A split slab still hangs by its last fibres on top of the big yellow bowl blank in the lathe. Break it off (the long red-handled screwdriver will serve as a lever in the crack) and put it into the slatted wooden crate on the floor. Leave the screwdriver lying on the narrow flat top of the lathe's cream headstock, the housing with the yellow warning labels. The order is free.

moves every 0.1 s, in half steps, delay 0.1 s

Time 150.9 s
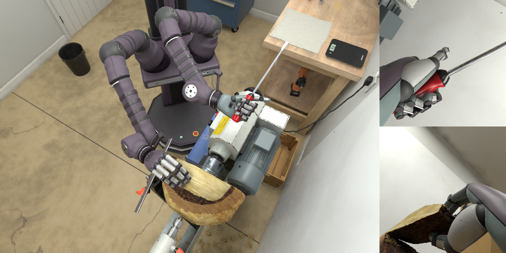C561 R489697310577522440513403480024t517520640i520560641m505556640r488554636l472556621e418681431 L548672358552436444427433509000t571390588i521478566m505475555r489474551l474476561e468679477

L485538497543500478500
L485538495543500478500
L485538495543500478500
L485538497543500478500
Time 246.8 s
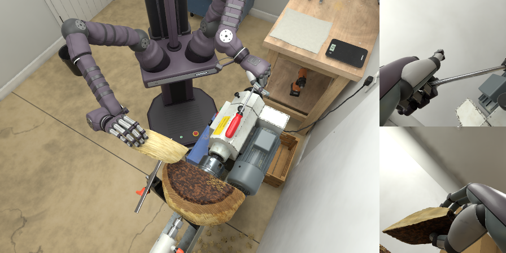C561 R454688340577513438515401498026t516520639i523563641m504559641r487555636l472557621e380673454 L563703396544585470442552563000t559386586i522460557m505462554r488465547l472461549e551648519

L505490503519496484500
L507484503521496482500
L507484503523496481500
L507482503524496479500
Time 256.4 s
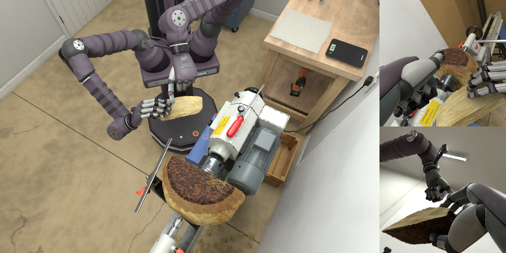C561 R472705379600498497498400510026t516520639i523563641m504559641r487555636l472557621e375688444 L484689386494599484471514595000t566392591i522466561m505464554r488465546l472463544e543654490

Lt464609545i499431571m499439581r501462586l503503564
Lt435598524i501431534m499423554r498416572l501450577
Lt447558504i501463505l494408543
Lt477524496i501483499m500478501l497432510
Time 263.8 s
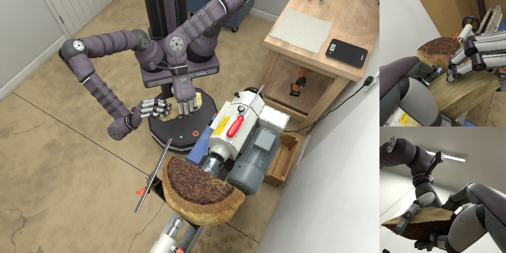C561 R472704379600496497497401510029t515519640i519565641m504561641r487555636l472558621e375689444 L482711382493598484470513594055t514506641i520431639m504441640r487438635l473426620e545656485

Rt500493500i500506500m500507500r500509500l500509500
R503498504t501486499i501515499m500513499r501513500l500515500
Rt500491500i501512500m500514499r500512500 Lt504481501r500501500l499504500
Rt500497500i501503500m500507499r500511500l500510500
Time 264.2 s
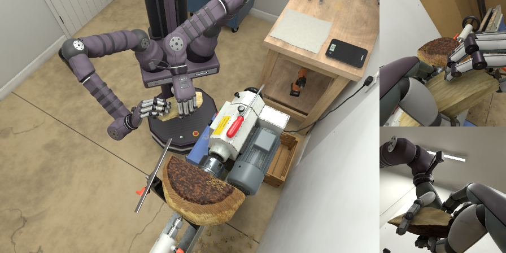C561 R472704379600497497497401510054t515507639i520578641m504575641r488569636l472572621e375689444 L482711382494598484470514594050t514501641i520431639m504442639r487439635l473427620e545656485

Ri501496500m500500499
Rt500502500m500497500l500503500
Lr500499500l501504500
hold
hold
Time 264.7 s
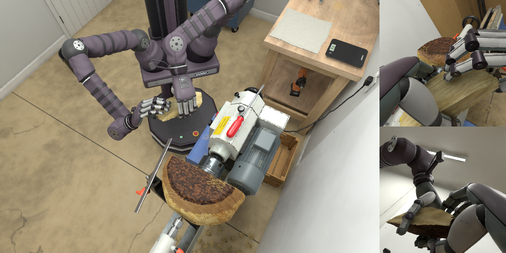C561 R472704379600497497497401510050t515509639i521575641m504574640r488575636l472577621e375689444 L482711382494598484470513594050t516501641i520431639m504442639r487439635l473429621e545656485

hold
R484504503500500502500t500491500i500509500m500509500r500509500l500509500
R464512503t500488500i500512500m500513500r500512500l500512500
R436512504l500510500 Lm500500501r500501500
R416510506500500502500 L505494507
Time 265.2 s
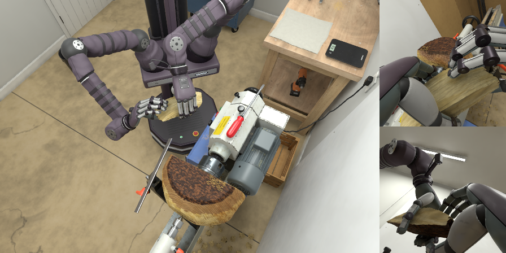C561 R466706379600498497498400509072t515499640i521585641m504586640r487586636l472589621e373688446 L482711382494598484470513594050t516501641i520431639m504442640r487439635l473429621e545656485

R401506507m500501500 L523486522500498500500
R396504510501502504500 L544476540502496500500
R389506517504506509500 L564468557502494502500
R385508526505508515500 L576462565502492502500t500482500i500512498r500499500
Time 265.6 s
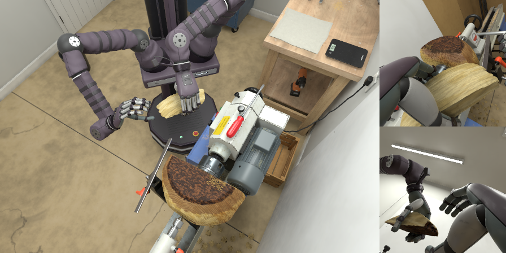C561 R448708380600500495501400508074t515498640i521586641m504587640r487587636l472590621e369686452 L488708387494599484468513594050t516501641i520431639m504441640r487440635l473429621e547653492

R378512534508512521500 L581460570502492502500
R375516538511514524500 L581460570504492501500
R376518542513516526500 L583464570504490501500t500482500i500511498m500503497r500501500l499503500
R378516544514514528500e497458568 L587466571504490501500
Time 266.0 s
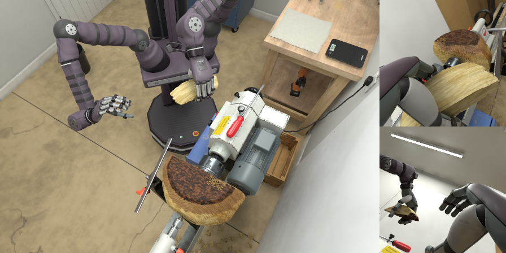C561 R426711386598514487514401502074t515498640i521586641m504587640r487587636l472590621e367677465 L502702398493599486463511592048t515500641i521431639m504442640r487439635l472429621e548648511

R386516540513514526500 L594470576504490501500m500500499l500504499
R393514537511512524500 L603470580506488501500i499512498m500498501r500499500
R412512531508510521500 L608474583506488501500
R434508525507508517500 L612478582506486501500i500511498m500501499l500502500
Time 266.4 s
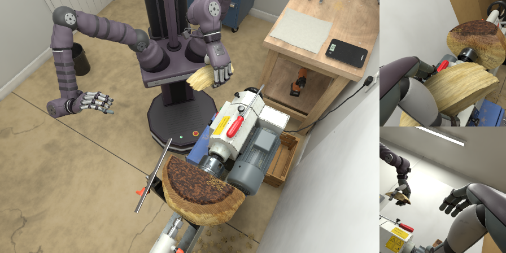C561 R407715392594529481529404493074t515498640i521586641m504587640r487587636l472590621e367672474 L519697411494599488457508590047t515499641i521431639m504442639r487439635l472430620e543646532

R462504515 L612480582506486501500
R483500509 L614480584506486501500m500502499r500501500
R497498505500502502500 L614482584506486501500
L614484582506486501500
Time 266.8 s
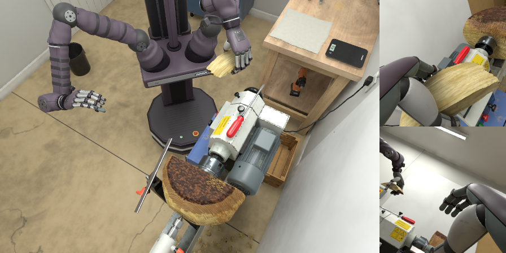C561 R402716393592534480532406490074t515498640i521586641m504587640r487587636l472590621e367671476 L538694425494599490450505586046t515498641i521431639m504444638r487440635l472429620e538647548

L617488577506486501500m500498501r500499500l501503500
R502498502 L620494571507484503500
L624504564507482503500i499510499m500501500l500503500
L627512557509482502500m500502499r500501500
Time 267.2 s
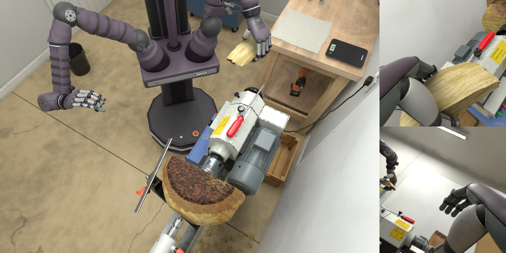C561 R402716394592534479533406490074t515498640i521586641m504587640r487587636l472590621e367670476 L558693438493600493442501581047t515498641i521431639m504442638r487439635l472429621e535649556

L628520549509480502500
L630526540509480502500i499513497m500499500
L629532534508478500500
L631536534508478500500m500498501r500499500
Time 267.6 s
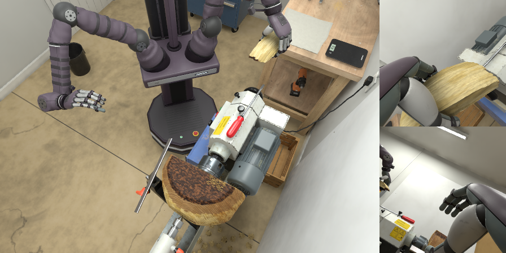C561 R402716393592534479533406490074t515498640i521586641m504587640r487587636l472590621e367670476 L581698445492600497432496574046t515498641i520431639m504443638r487440635l472429621e535649554

L628538532508478500500i500510499m500501500
L626542533509478502500
L623552533509478502500
L617562535509478502500i500513497m500499500r500501500
